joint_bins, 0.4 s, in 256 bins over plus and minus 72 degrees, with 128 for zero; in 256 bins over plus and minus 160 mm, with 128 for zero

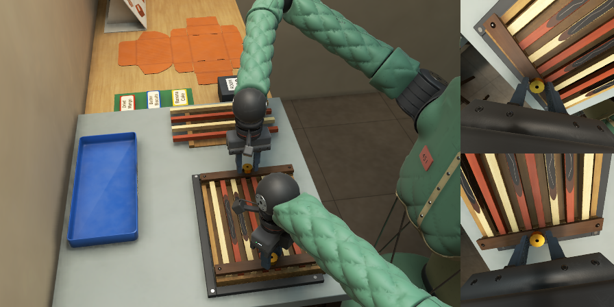R joints 120 42 -110 119 -71 80 -18, 642 -118 62, 0 0 -100, 100 1 0, 35. L joints 116 50 -105 120 -74 86 18, 650 185 63, 0 0 -100, -75 -66 0, 35. Torso joints 447. Camera 865 814 966, -14 -73 -67, -98 18 0

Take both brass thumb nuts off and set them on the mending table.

135 126 119 128 132 122 212 81 122 129 135 128 125 131 43 81 129
